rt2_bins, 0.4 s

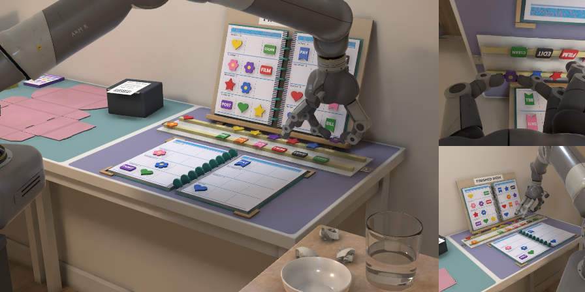R 503 -622 56, 17 -6 -98, 41 91 1, 24, tips 0 -27 158, 30 111 167, 0 20 160, -30 112 167. Base. Camera -916 -667 589, 91 20 -36, 21 -98 -2

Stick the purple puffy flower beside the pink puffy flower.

0 118 194 128 131 127 128 240 128 128 128 128 128 128 128 128 128 128 128 128 128 128 128
